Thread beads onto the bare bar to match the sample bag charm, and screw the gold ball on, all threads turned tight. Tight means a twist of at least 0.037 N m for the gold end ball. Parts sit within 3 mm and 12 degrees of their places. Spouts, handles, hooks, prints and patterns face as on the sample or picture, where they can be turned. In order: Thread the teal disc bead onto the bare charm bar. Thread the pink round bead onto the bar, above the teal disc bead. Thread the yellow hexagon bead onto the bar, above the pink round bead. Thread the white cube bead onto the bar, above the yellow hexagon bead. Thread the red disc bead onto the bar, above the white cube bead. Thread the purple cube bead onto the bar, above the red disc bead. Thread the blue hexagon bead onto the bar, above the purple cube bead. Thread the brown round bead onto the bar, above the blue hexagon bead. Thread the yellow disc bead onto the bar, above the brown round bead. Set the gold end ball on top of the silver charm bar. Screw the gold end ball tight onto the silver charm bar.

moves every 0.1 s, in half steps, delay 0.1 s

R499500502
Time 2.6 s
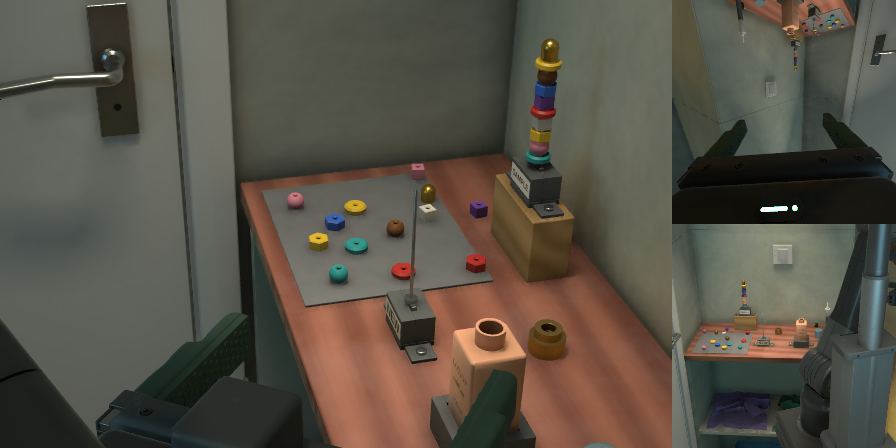C530 R507567344540507591409506540110e436495336

hold
R499502507497498500500
R500506516494496501500
R501512524493496502500
R501518531489494504500
R500524538485490503500
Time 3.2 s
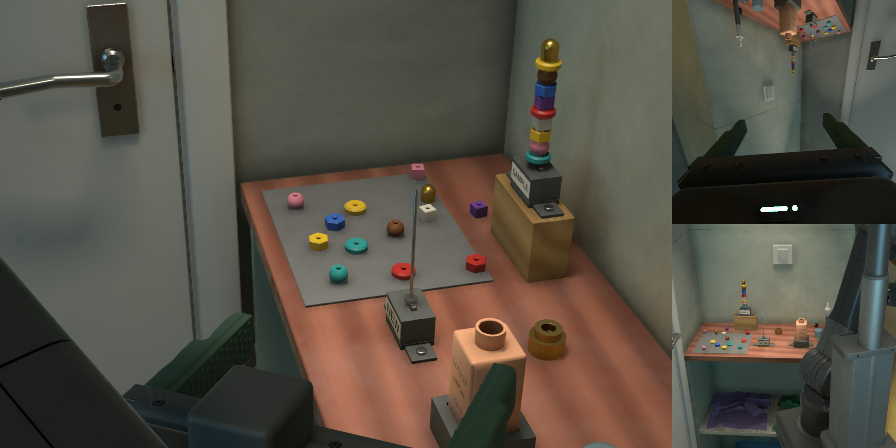C530 R507569347538511592407507537110e436494337

R500528544482488503500
R500532548478486502500
R496536553473484501500
R494538559472482500500
R491542559470480499500
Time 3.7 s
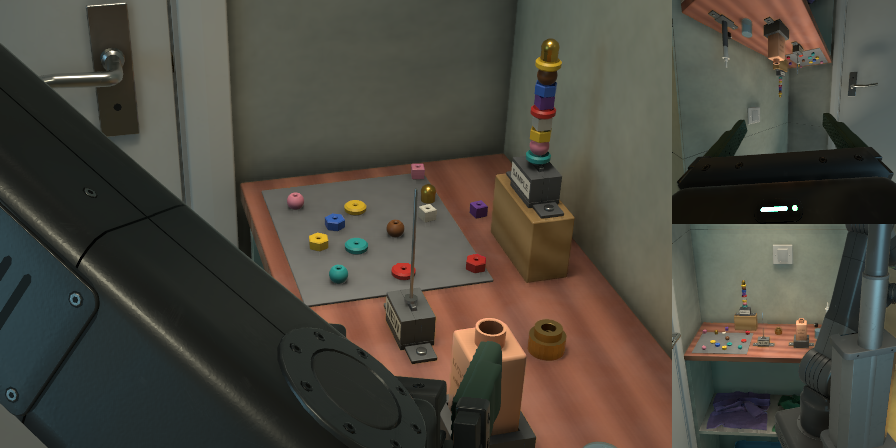C530 R507579361524533591403511521110e437493345

R489544558467476496500
R488544557462474493500
R488542557460472489500
R486540556460470486500
R487538551460468483500
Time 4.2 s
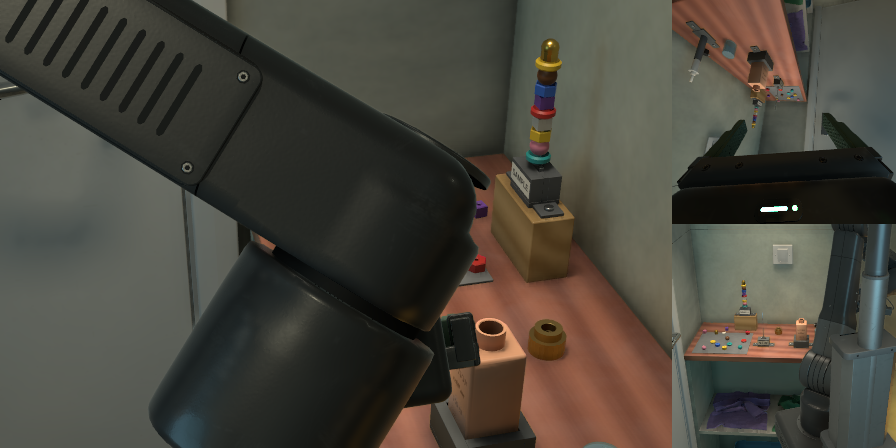C530 R504590375507559580402520494110e436492354

R488534550459466480500
R492530548460464476500
R497522549463462470500
R501514550464460466500
R504508552466456462500
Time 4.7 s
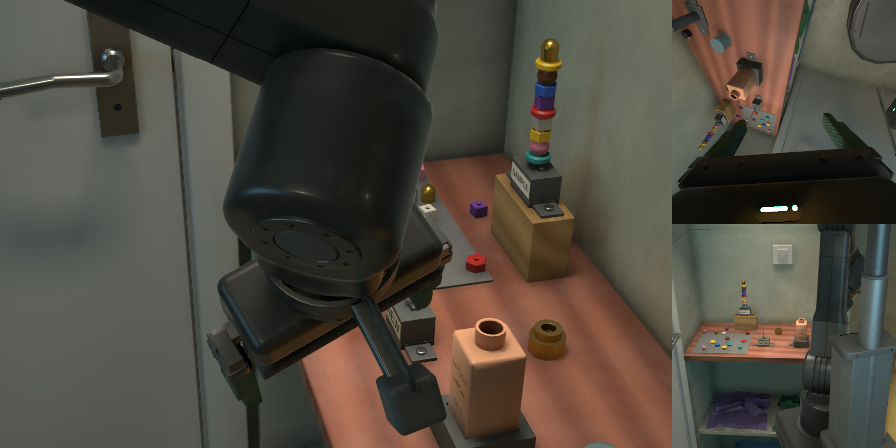C530 R503598389501584555418532453110e430490363

R505500555469454462500
R505496561472452462500
R503492567476450460500
R498490570477448461500
R494486572480446464500
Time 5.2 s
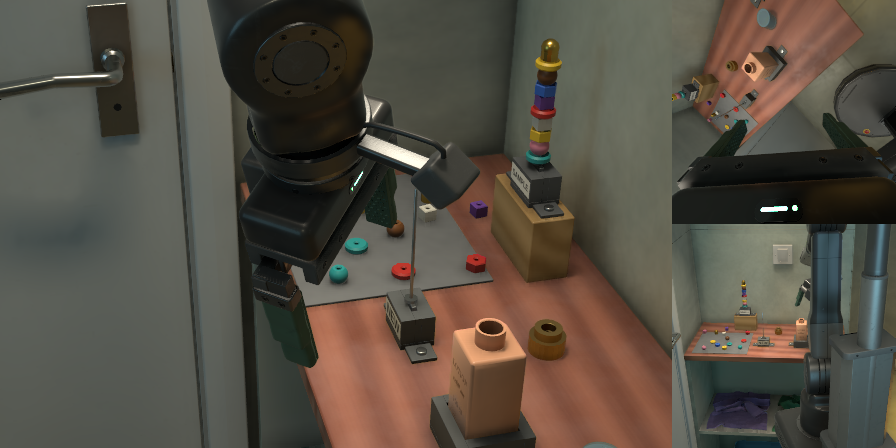C530 R504598405514593533462536415110e422489369

R488486575483446463500
R486486578485446465500
R481484577486446466500
R475484575488448470500
R471482574490450471500
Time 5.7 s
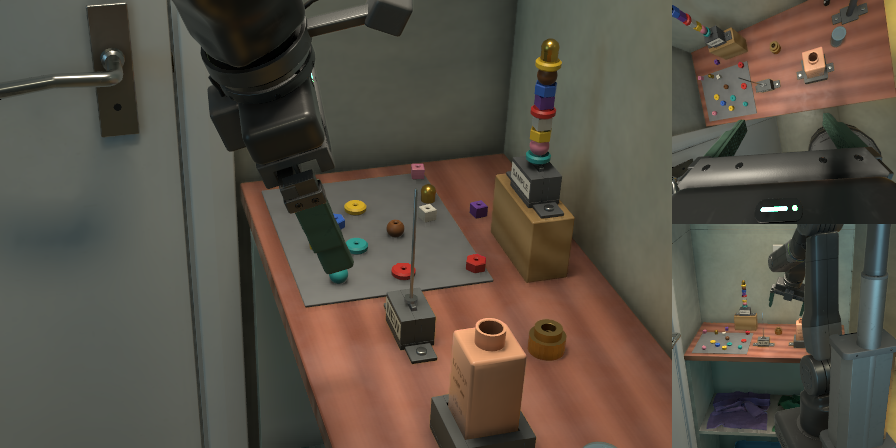C530 R500594426529591530521524405110e417488372

R469482570491454472500
R469482565494458475500
R468484562496462479500
R469486555497466482500
R471488546498470483500
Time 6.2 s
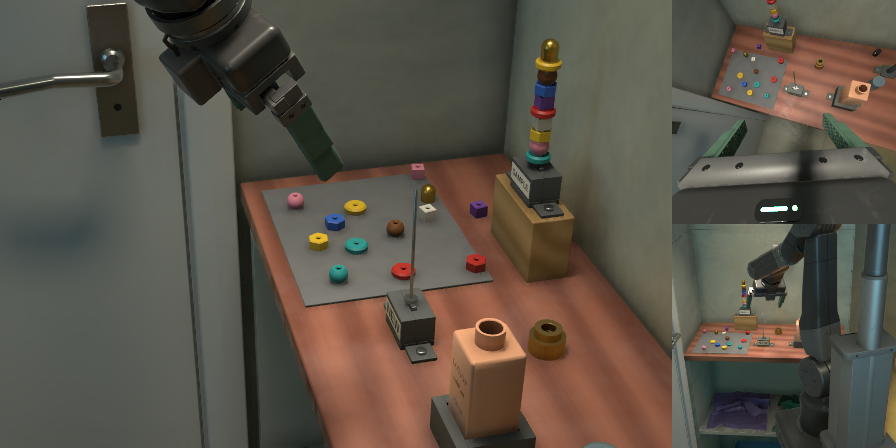C530 R491589446537585537563507423110e413488373

R474488536498476486500
R479490526500482490500
R485494519501486493500
R491496511500492497500
R496498505
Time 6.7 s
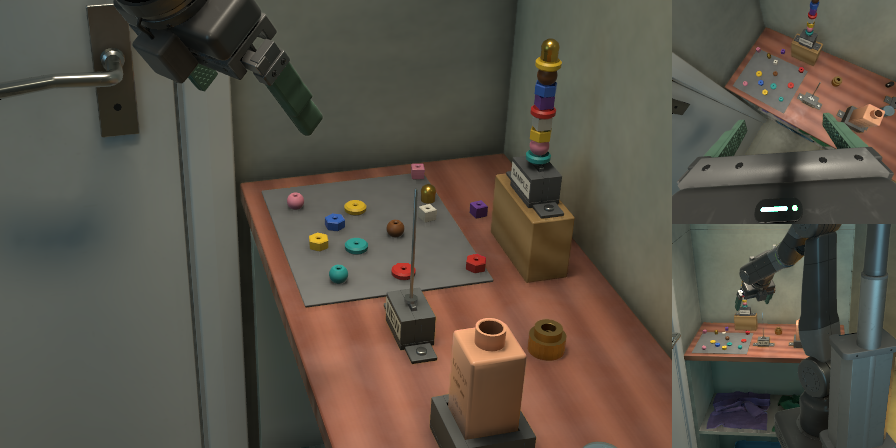C530 R486587453538582543575500434110e412488372

hold
hold
hold
R500506500e500506500
R500518500e500520500
R498532499e498534499
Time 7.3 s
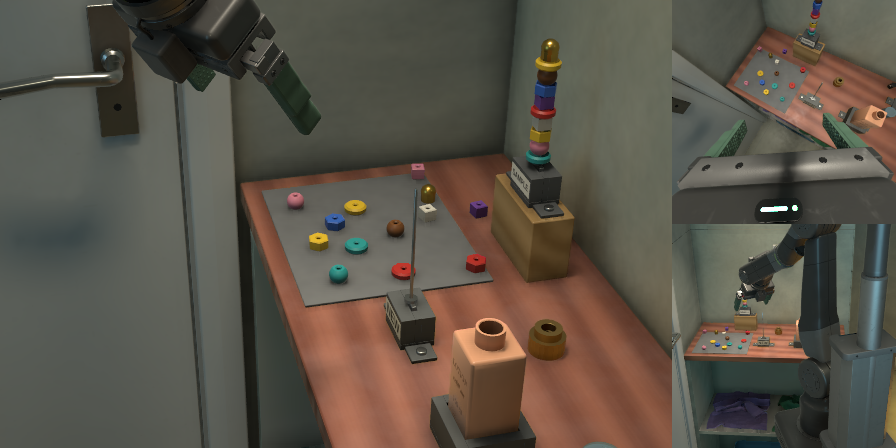C530 R486588453538582543575500434110e412488372

R500544497e500542500
R500554497e503544505
R500552500e503542505
R500544500e502542501
R498538499e498542499
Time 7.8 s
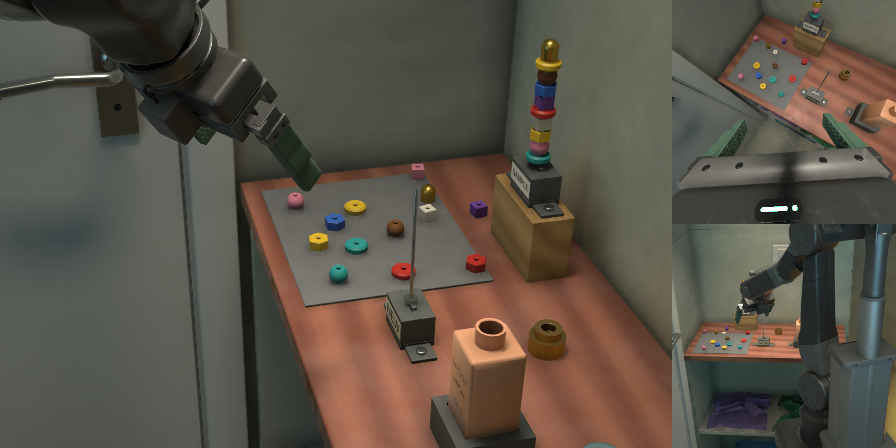C530 R486601453538582543575500434110e412499373

R500538497e498540496
R498540499e498540499
R500540500e500540500
R500540500e500540500
R501540498e498540499
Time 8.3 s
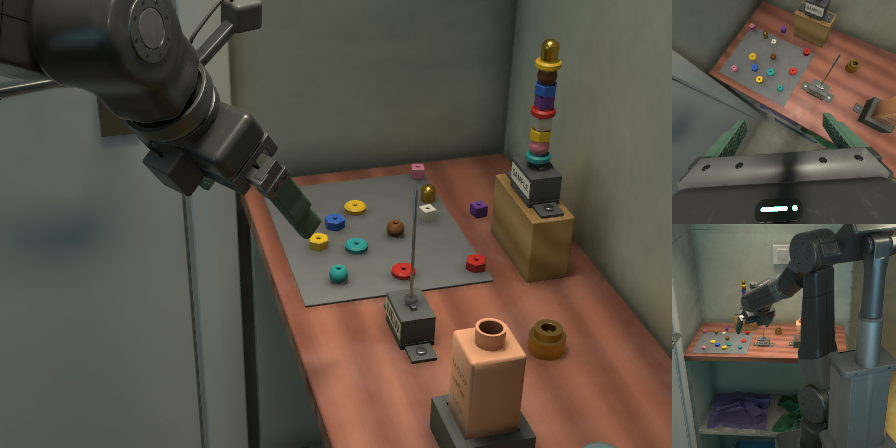C530 R486613453538582543575500434110e412512373

R500534497e497540495
R498520499e495534491
hold
R500500500
hold
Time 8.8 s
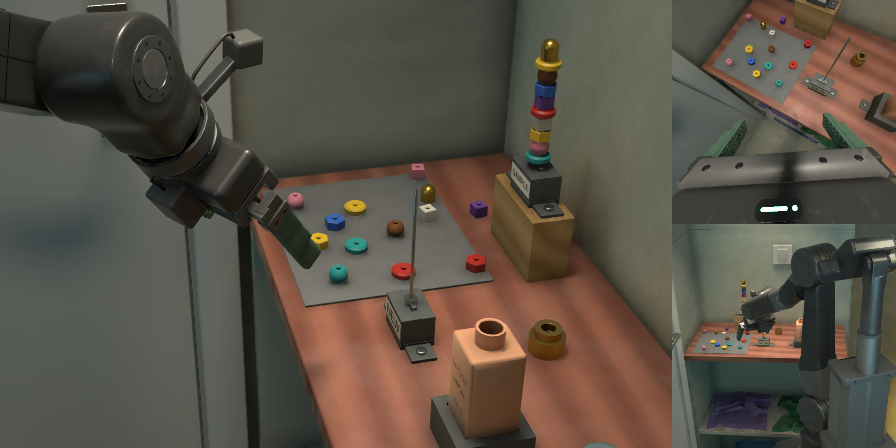C530 R486618453538582543575500434110e411519372

hold
hold
R507504516501502498460
R518508538501504498460
R532512562500508500460
R541516577499510502500
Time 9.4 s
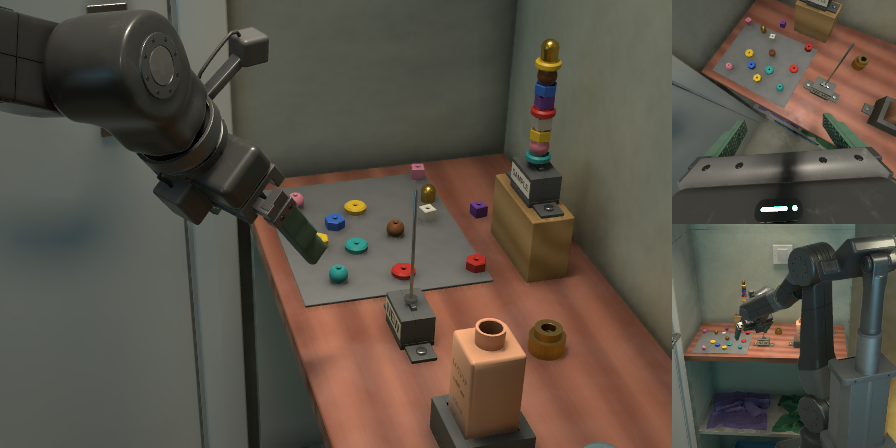C530 R488619457539582543574500433110e414519376

R545520585500512500460
R546522586500514500465
R544530582500514500500
R542538575501514498500
R534544556501512498500
